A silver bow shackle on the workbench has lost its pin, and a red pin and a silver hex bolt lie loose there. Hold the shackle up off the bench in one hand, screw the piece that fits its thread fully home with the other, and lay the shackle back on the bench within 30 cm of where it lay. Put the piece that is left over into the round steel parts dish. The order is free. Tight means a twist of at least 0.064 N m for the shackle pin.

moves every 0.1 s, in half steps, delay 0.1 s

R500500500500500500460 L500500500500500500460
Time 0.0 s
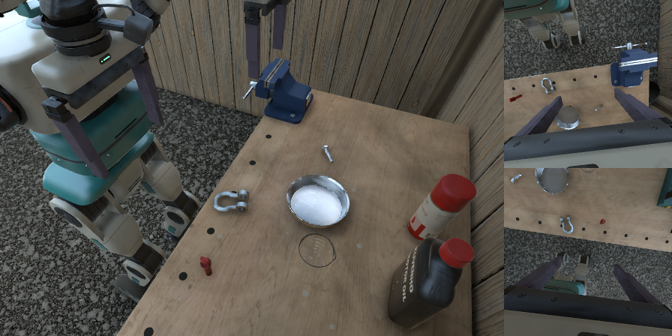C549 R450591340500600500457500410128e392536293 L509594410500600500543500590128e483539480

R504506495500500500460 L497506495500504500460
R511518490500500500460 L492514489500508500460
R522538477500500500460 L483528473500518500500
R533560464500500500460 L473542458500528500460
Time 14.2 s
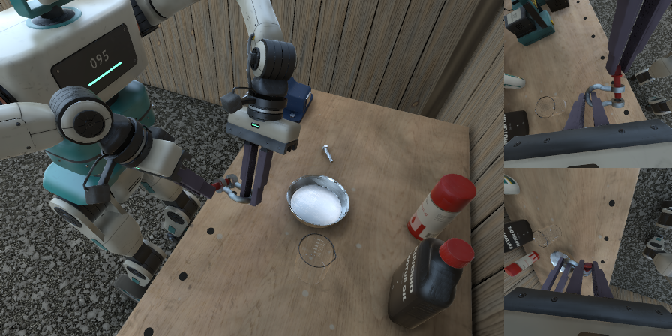C549 R478622339546587518420531551019e387549283 L499627336484590459421513559016e491553435

R506504508
hold
R502500504
hold
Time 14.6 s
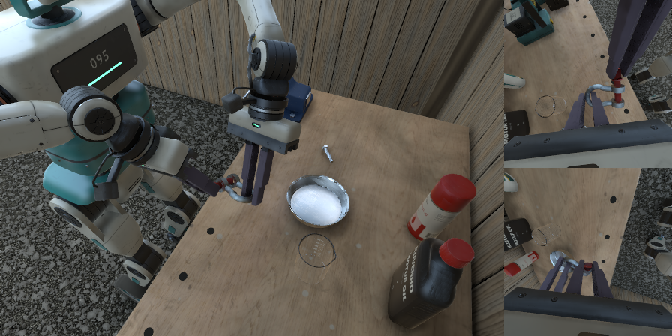C549 R479623340546587518420531551019e389548284 L499628337484590459421513560016e491553436

hold
R501498502
R499496498
R495494496
R494494494
R494494494
R495496496
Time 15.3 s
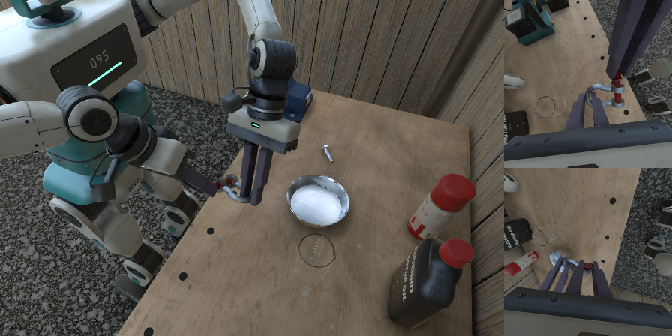C549 R478622339546587518420531550019e388549284 L499627336484590459421513559016e491553435

hold
hold
hold
R499498503496506500500
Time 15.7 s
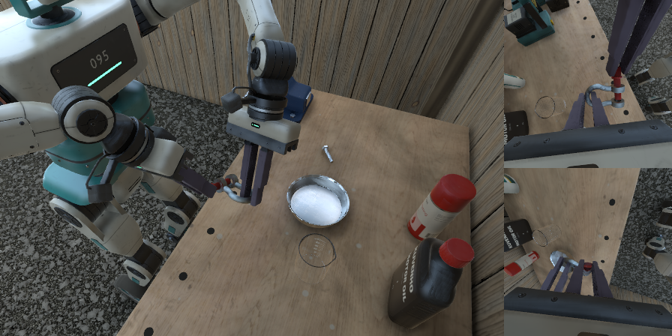C549 R478622339546587518420531551019e387549283 L499627336484590459421513559016e491553435

R500498504492510502500
R501500506492506502500
R503502505
R506504506
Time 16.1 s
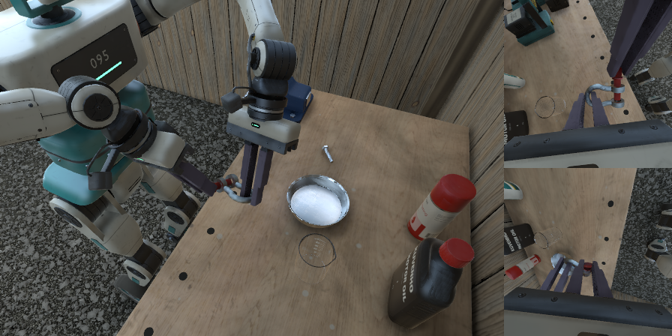C549 R478622340545588512422533552019e389545286 L499628336484590459421513559016e491553435

R506506508
R506504508
hold
hold
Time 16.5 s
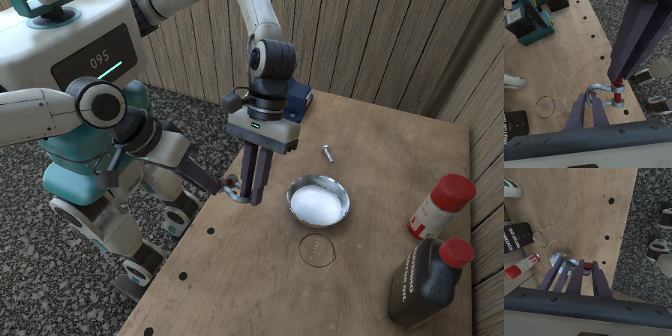C549 R479623341545588512421533552019e392545287 L499628336484590459421513559016e491553435

R500500500
hold
hold
R500500500500500500510
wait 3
